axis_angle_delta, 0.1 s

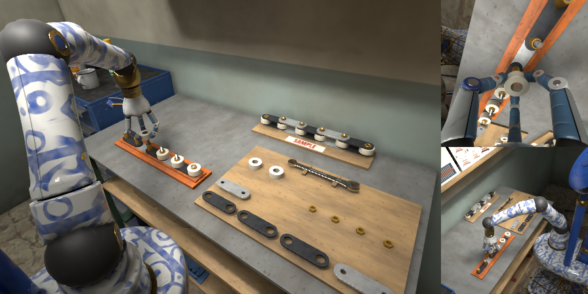R 417 353 93, 0 0 -100, 100 0 0, 34, tips 0 -22 146, 23 14 146, -22 14 146. Base. Camera 29 -342 542, 61 54 -58, 63 -78 -7

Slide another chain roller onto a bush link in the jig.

position: 0.0 -0.1 -0.3; gripper: 1.9; thumb: 0.0 2.6 -1.4; index: -3.4 -1.9 -2.3; middle: 3.3 -1.8 -2.1
base: 0.0 0.0 0.0
